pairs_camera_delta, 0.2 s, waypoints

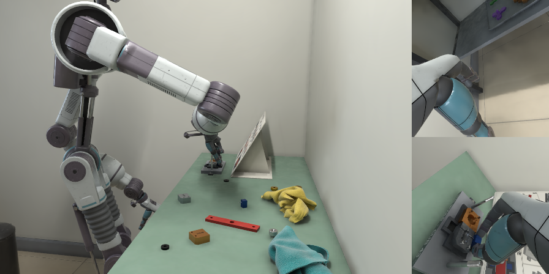R 69 115 1729, 35 93 13, 22 -22 95, 6, tips 21 40 153, 24 76 155, 9 56 79. L -276 483 1859, -9 94 33, -98 -3 -20, 119, tips 22 14 152, 30 -130 154, 6 -130 154. Camera 1281, 0 -98 -20

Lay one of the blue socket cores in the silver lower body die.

R: position x=+2 y=-22 z=-18 rotation rx=+2.8 ry=+7.2 rz=+2.2 grip=+3 thumb thumb_x=+0 thumb_y=-3 thumb_z=+0 index index_x=-1 index_y=+2 index_z=+0 middle middle_x=+0 middle_y=-1 middle_z=+1 | L: position x=+0 y=-1 z=+0 rotation rx=+0.3 ry=+0.1 rz=+0.1 thumb thumb_x=+0 thumb_y=+0 thumb_z=+0
